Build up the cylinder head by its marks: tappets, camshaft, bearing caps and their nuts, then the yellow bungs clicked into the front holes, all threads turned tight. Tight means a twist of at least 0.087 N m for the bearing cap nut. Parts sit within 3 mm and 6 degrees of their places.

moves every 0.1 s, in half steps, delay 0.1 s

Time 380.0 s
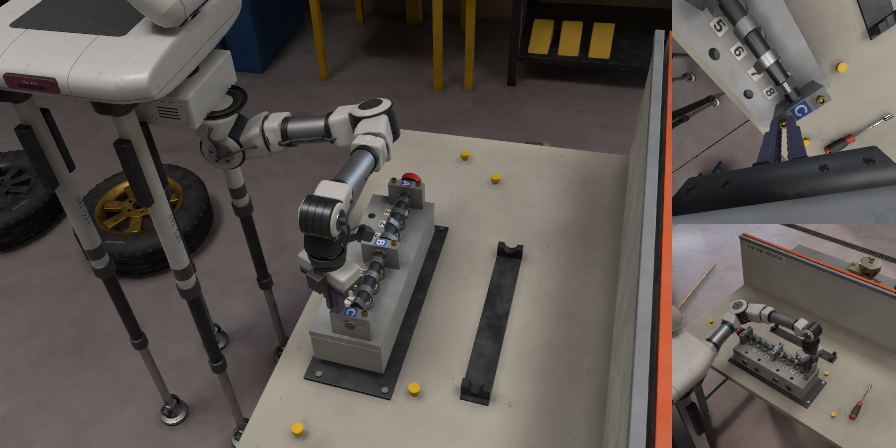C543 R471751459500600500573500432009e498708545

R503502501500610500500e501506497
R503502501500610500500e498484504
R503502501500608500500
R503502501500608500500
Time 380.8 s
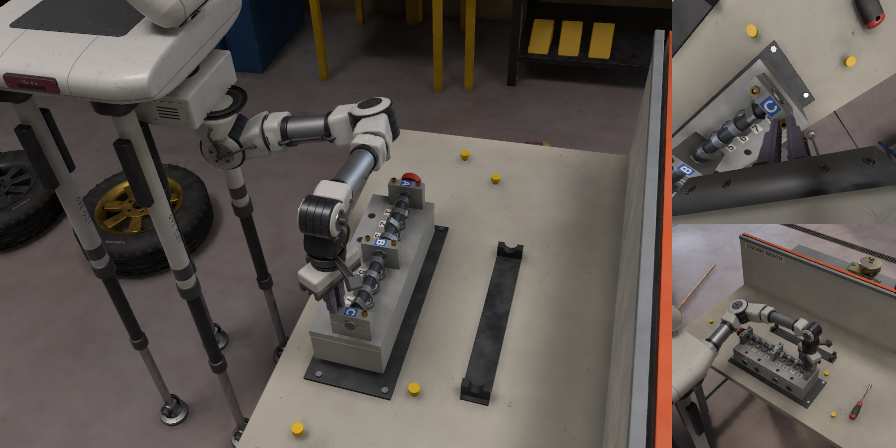C543 R471751459500600500423500437009e498708545

R502502499501608502500
R502502499501600502510
R502502499498564501508
R502502499498524501500
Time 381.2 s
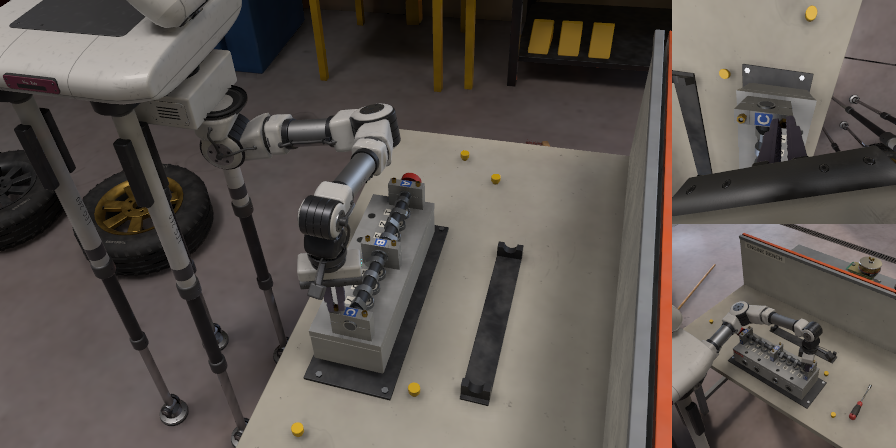C543 R471751460500600501400500500009e498711544

hold
R500500500500500500500
hold
hold
hold
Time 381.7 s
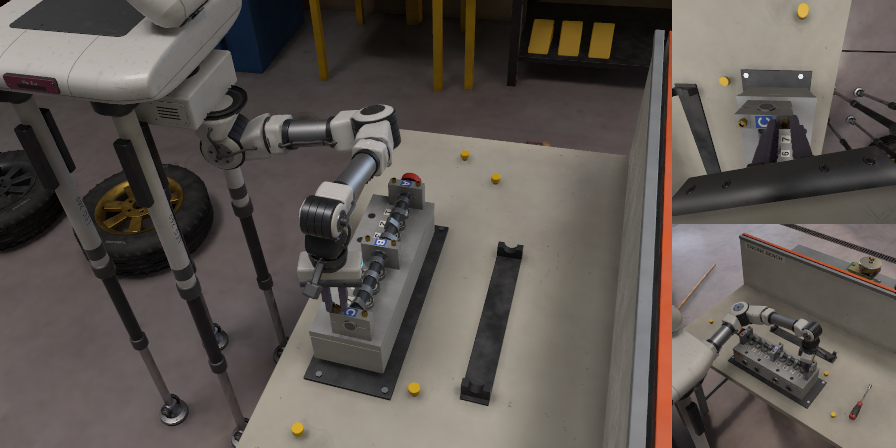C543 R471751459500600500401500511017e498712545

hold
R500500500500456500500
R500500500500410500500
R500498500502392499500
R500498500502392499500
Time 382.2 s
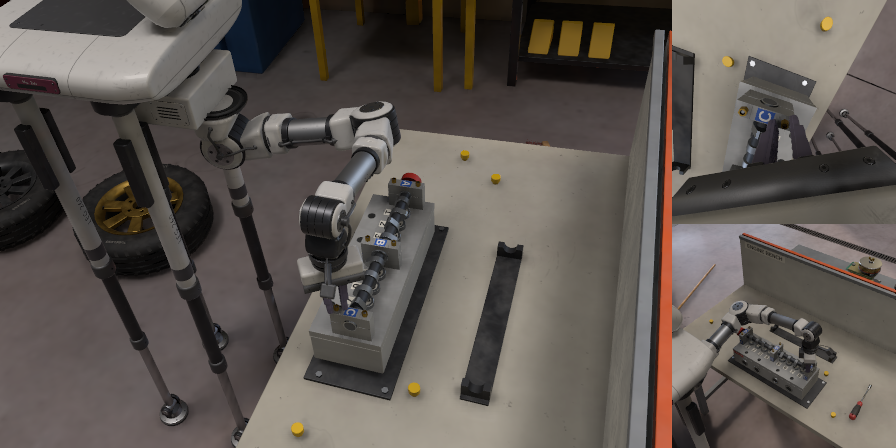C543 R471751459500600500402500479017e498710545

R499500498500392500500
R500500500500392500500
R500500500500390500500
R500500500500390500500
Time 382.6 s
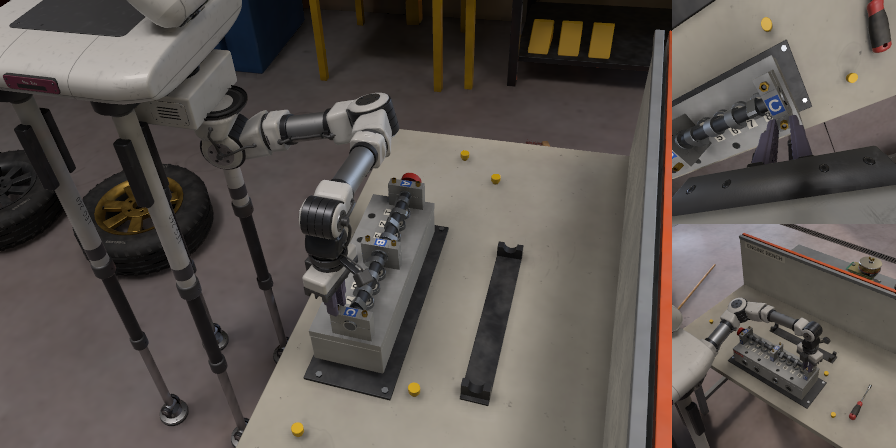C543 R471751459500600500456500410017e497705546

R500500500500392500500
R500500500502392499500
R500500500502390499500
R500500500499390498500
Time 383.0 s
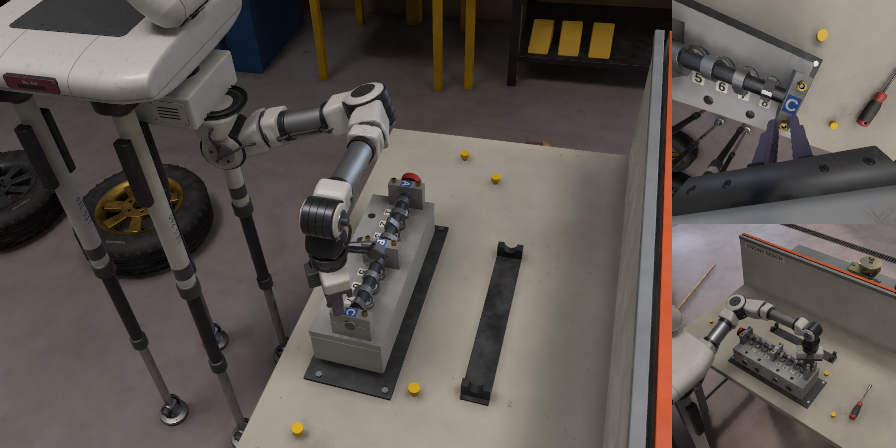C543 R471751459500600501534501406017e496700547

R500500500499392498500e498490504
R500500500500392500500
R500500500500390500500e498494501
R500500500500390500500e503506501
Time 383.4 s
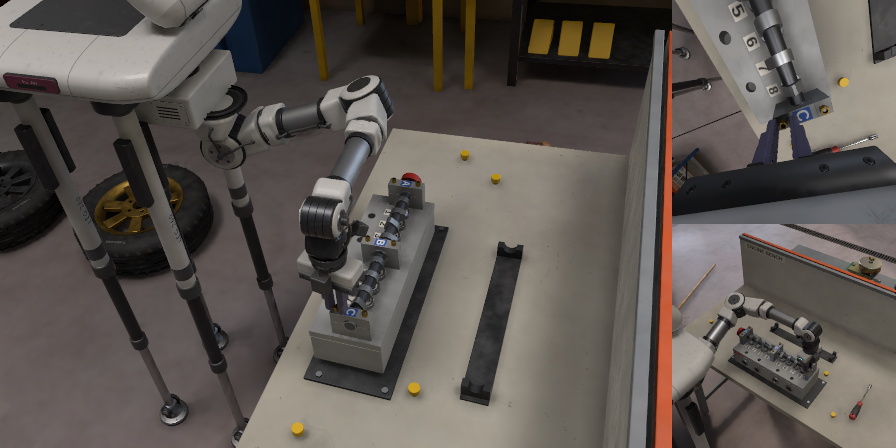C543 R471751459500600500587500450017e495696547

R500500500500392500500
R500500500500392500500e502504499
R500498500502390499500e503510498
R500500500502390499500
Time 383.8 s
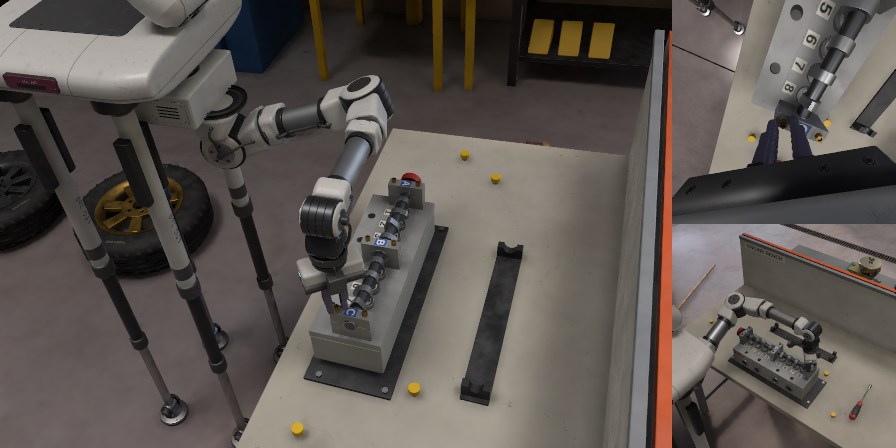C543 R471751459500600500592500538017e495696547

R500500500502392499500e498494501
R498500501499392498500e501502502
R500502500499392498500
R502500499500390500500e500502500
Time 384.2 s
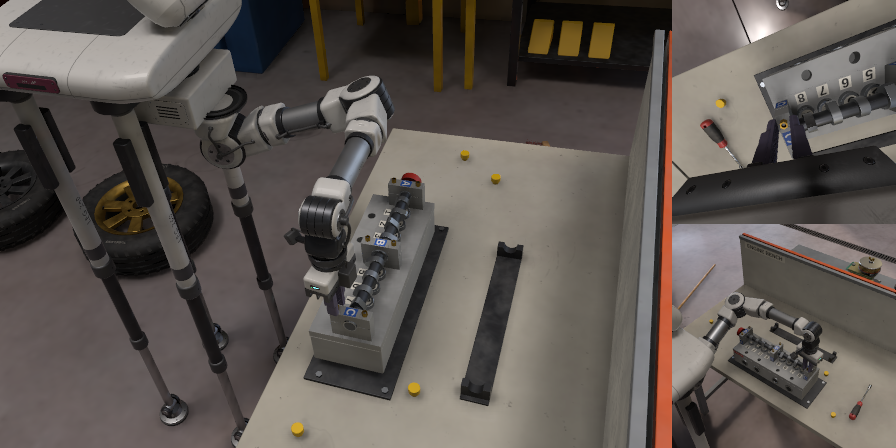C543 R471751459500600500537500593017e495697547

R500498500500390500500e502504499
R500500500500398500483
R500500500502436499500
hold
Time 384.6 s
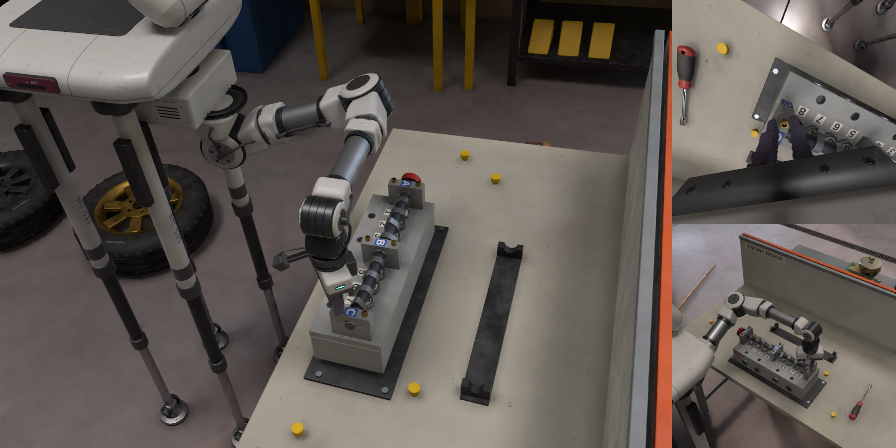C543 R471751459500600500463500593017e494695548

R500500500500498500500
hold
hold
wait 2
R500500500500544500500
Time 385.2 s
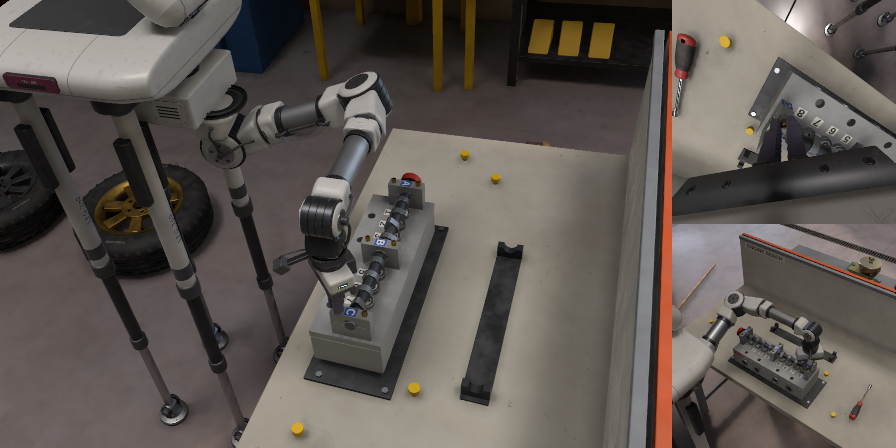C543 R471751459500600500460500592009e494694548

R500500500500588500500
R500500500498604501500
R500500500498606501500
R500500500500608500500
